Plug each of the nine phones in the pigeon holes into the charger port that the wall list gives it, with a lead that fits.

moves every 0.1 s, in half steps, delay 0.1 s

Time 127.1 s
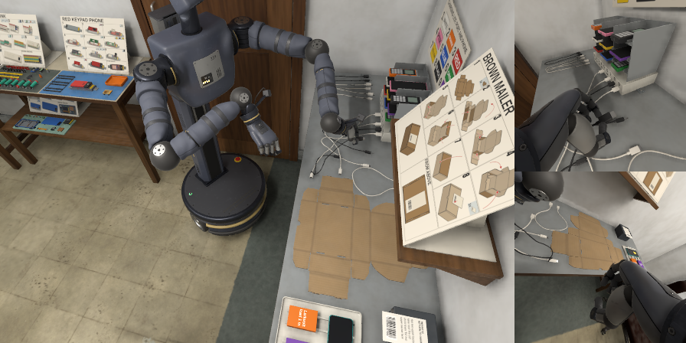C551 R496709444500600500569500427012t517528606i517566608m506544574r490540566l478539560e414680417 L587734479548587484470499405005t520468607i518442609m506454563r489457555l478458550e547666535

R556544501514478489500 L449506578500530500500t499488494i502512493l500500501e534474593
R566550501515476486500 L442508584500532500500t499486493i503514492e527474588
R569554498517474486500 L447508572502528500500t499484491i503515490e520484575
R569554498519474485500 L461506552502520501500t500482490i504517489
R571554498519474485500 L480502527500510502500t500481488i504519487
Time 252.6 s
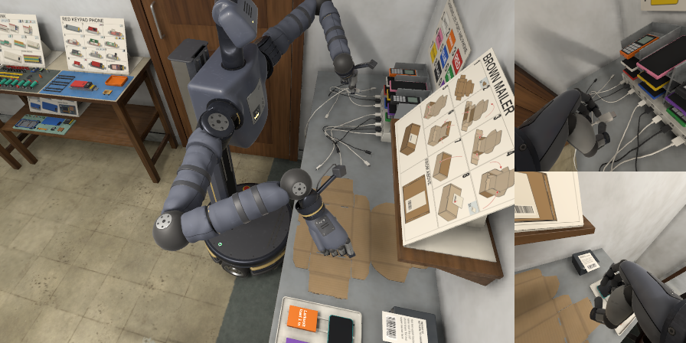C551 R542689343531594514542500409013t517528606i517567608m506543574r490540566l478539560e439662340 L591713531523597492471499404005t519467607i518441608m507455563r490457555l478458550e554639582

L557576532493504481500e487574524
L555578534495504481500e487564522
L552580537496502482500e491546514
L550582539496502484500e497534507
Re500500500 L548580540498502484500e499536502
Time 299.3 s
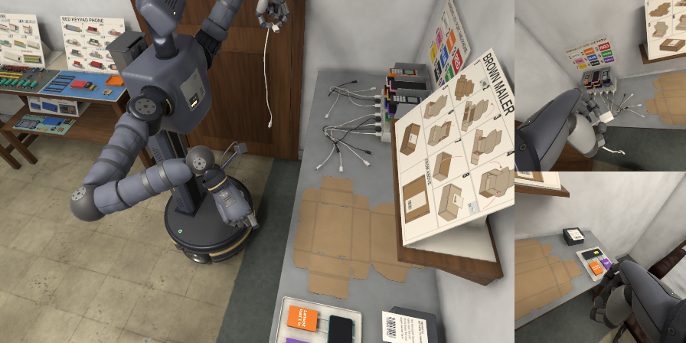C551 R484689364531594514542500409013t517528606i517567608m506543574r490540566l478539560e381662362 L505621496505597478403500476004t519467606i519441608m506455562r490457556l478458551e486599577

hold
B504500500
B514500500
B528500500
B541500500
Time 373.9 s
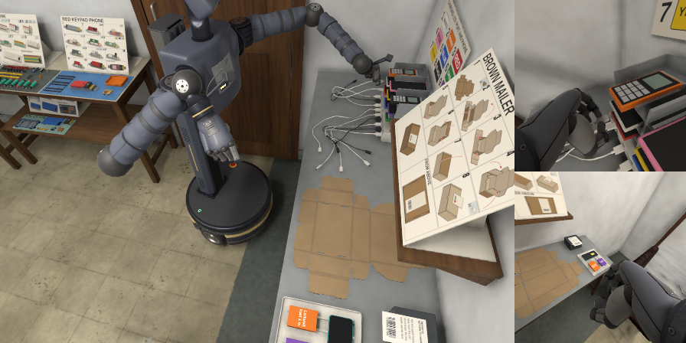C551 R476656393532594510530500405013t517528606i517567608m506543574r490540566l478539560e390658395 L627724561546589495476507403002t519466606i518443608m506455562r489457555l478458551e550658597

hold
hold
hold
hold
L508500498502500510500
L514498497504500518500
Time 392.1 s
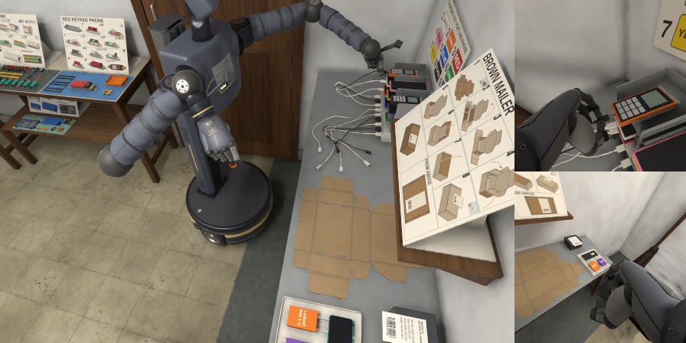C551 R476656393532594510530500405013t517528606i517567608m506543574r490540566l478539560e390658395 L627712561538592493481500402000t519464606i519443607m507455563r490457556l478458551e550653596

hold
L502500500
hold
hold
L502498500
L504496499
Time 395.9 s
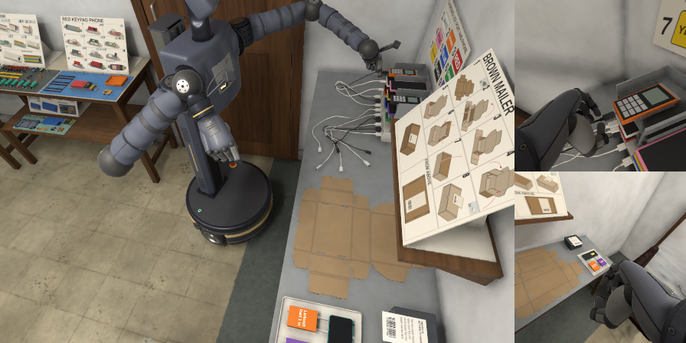C551 R476656393532594510530500405013t517528606i517567608m506543574r490540566l478539560e390658395 L626713561537592491478500402004t517467606i518439608m506457574r490460565l479461559e549653598

Li500505500
Li500505500
L500500500t500503500i500501500
Lt501495496i502507495m500500498r500500498l500500499
Lt502487491i503513490m500500497r500500497l500500497
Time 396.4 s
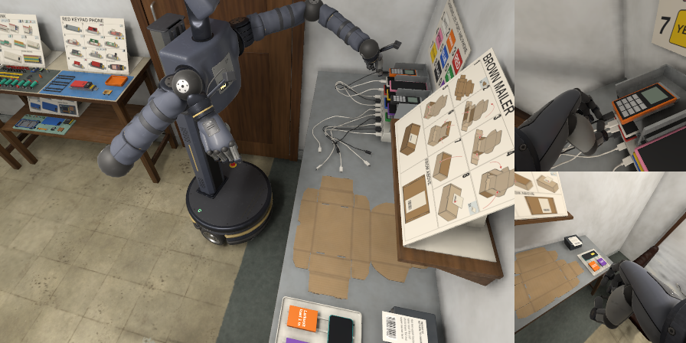C551 R476656393532594510530500405013t517528606i517567608m506543574r490540566l478539560e390658395 L626713561537593491478500403000t518464606i519444609m506457574r490460566l479461559e549653597

Lt502482489i503517488r500500497l501500497
Lt502483489m501500497r500500497
L500498500t502481489i504519487m501500497r500500497l501499498
Lm500500497r500500497l500500498
Lm500500497r500500497l500500498
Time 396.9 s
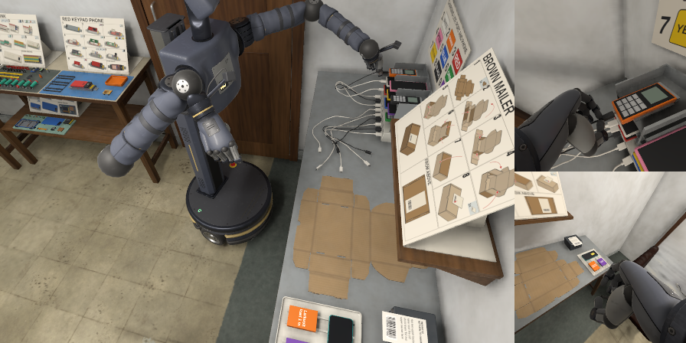C551 R476656393532594510530500405013t517528606i517567608m506543574r490540566l478539560e390658395 L626713561537593491478500403000t518463606i519445608m507457570r490460562l479460556e549653597

Lm500500497r500500497l500500498
hold
Li505519485m500500497r500499498l500499498
L502498501
L505498503
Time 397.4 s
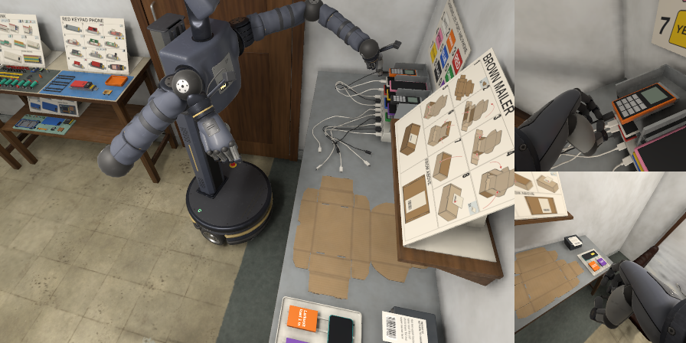C551 R476656393532594510530500405013t517528606i517567608m506543574r490540566l478539560e390658395 L626713561537593491477500403000t518463606i518445609m507456565r490460558l479460552e549653597

L508498500m500499498r499499499l500499499
R500500500 L512500497
L515500494
L519502492m500499500r500499499
L520502491
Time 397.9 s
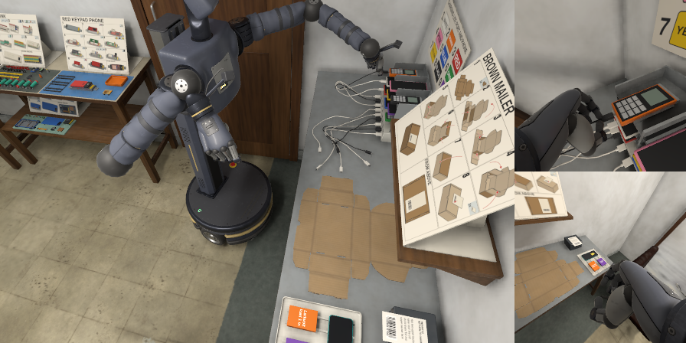C551 R476656393532594510530500405013t517528606i517567608m506543574r490540566l478539560e390658395 L627713561536593492478500402000t515463606i518444609m507455563r490459557l478458551e550653597

L521502493
L521502493
L515504494500500500500t506480487i505520485r500499500
hold
hold
hold
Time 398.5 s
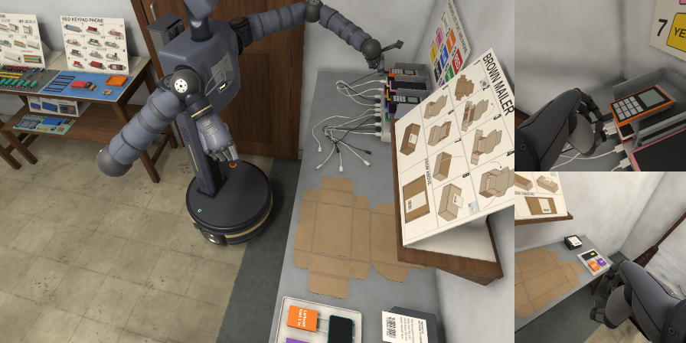C551 R475656393533594510530500405013t517528606i517567608m506543574r490540566l478539560e390658395 L628713560537593492478500402000t515463606i518444609m507455563r490457556l478458551e550653595

Lt505484490i504517488m500501501r500500501l500500501
Lt504494496i502506495m500501505r500500503l501501504
Lt503504501i500495498m500503508r500502507l501502506
Lt503507501i499492499m500501508r500502504l500501503
Lt502508501i498492500m500500506r500501503l500500502
Lt501505500m500499504r500500502l500500502
R499498502 L497498503t500501500i500499500l500500502
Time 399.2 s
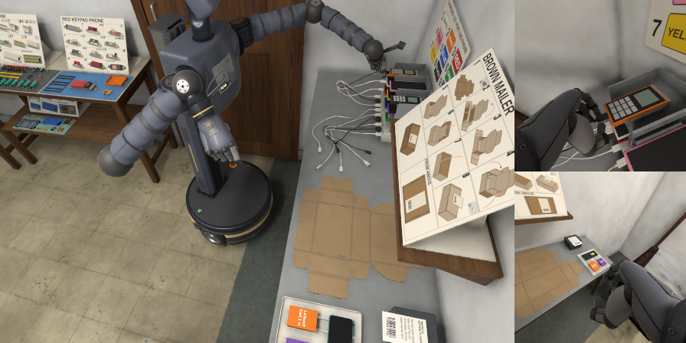C551 R476656393532594510530500405013t517528606i517567608m506543574r490540566l478539560e390658395 L631713559537593491478500403007t518469607i518437608m507457572r490459562l478460556e551653594

L497498505r500500502l500500502
L497500505r500500502l500500501
L495502503
L491500504r500501501l501501501
L486498503r500501501
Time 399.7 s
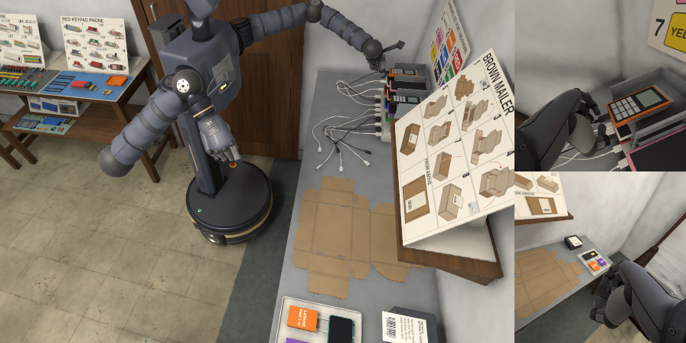C551 R477656393532594510530500405013t517528606i517567608m506543574r490540566l478539560e390658395 L630713560537593491478500403009t518470607i518436608m507457574r490459565l478460559e550653595

L484482504
R498500499 L484460504
L474446488500508500500
L458444469500518502500
L449462450500526502500
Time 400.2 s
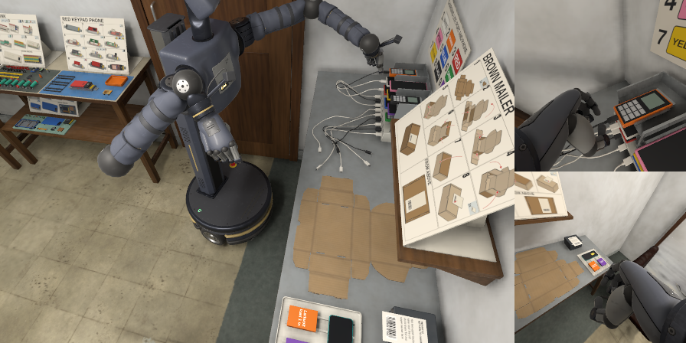C551 R476656393532594510530500405013t517528606i517567608m506543574r490540566l478539560e390658395 L625706560537593490476500403009t518470607i518436608m507457574r490460566l479461560e548650599

L448486436500534502500
L449502430500536502500
L450504428500536502500
L450504428501538504500
L448504428501538504500e502488489
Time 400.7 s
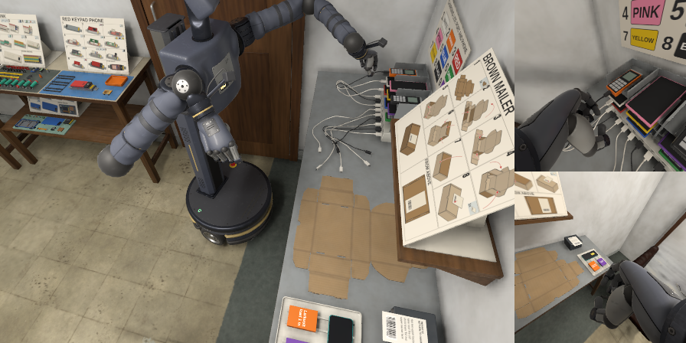C551 R476656393532594510530500405013t517528606i517567608m506543574r490540566l478539560e390658395 L611702543531593481448500414009t518470607i518436608m507457574r490460566l479461560e547647602

L448506428500536502500
L449506430500536502500
L450508430500538502500
L450510430502538501500
L448512428502538501500
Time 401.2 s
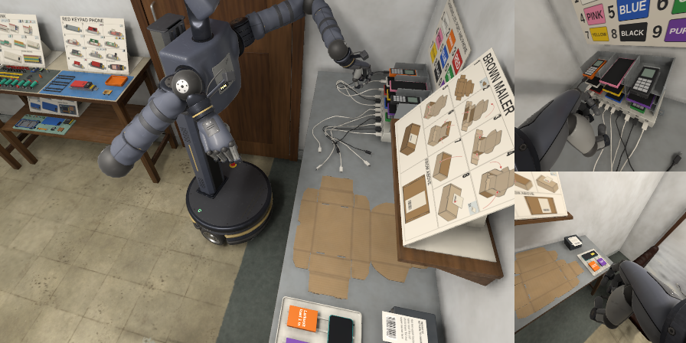C551 R476656393532594510530500405013t517528606i517567608m506543574r490540566l478539560e390658395 L596703523521594473422500437009t518470607i518436608m507457574r490460566l479461560e548646598

L448514428500536502500
L448516428500536502500
L450518430500536502500
L450520430502538501500e509502461
L450518430502538500500e508500457
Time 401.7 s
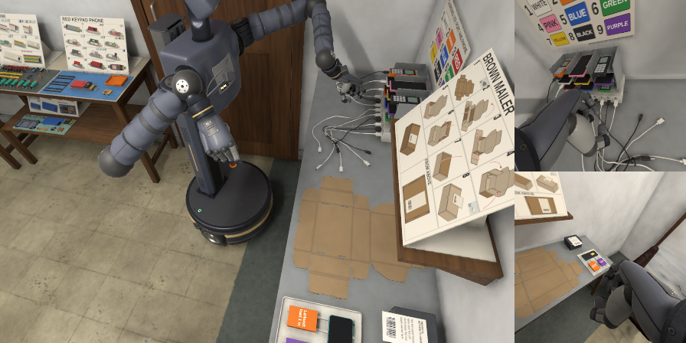C551 R476656393532594510530500405013t517528606i517567608m506543574r490540566l478539560e390658395 L582707504510595469405499468009t518470607i518436608m507457574r490460566l479461560e551647590

L457516438500532500500e506500464
L464514453500524500500
L479508472500514500500
L491502490
hold
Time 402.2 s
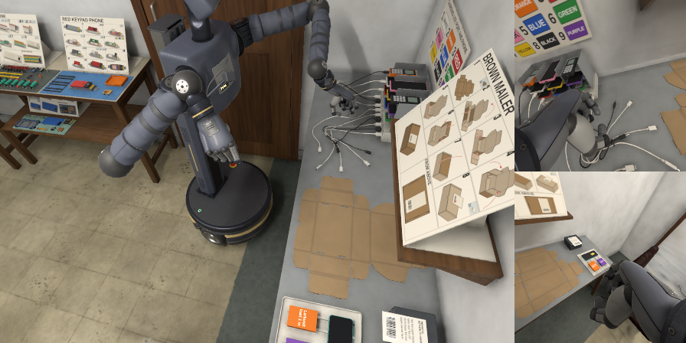C551 R476656393532594510530500405013t517528606i517567608m506543574r490540566l478539560e390658395 L571711489502595469400500493009t518470607i518436608m507457574r490460566l479461560e552647581

hold
hold
R500504500 L500504500
R500514500e498514500 L500514500e500516500
R500528500e500530500 L500528500e500530500
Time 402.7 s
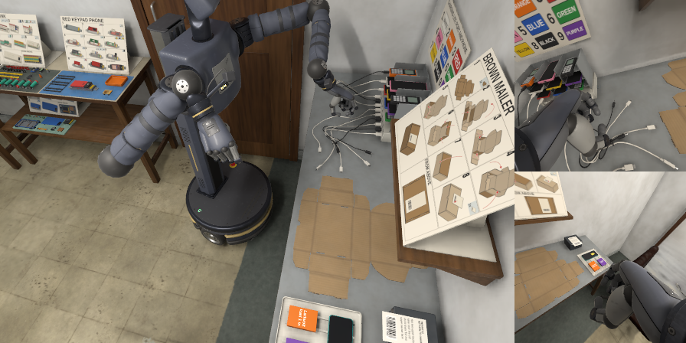C551 R476656393532594510530500405013t517528606i517567608m506543574r490540566l478539560e390658395 L571712489502595469400500493009t518470607i518436608m507457574r490460566l479461560e552647581

R500540500e500542500 L500542500e500542502
R500550500e494544501 L502550500e500546500
R500556500e491544504 L500556500e502550500
R500548502e494542501 L500548500e500546500
R500542502e500542500 L500540500e500542502
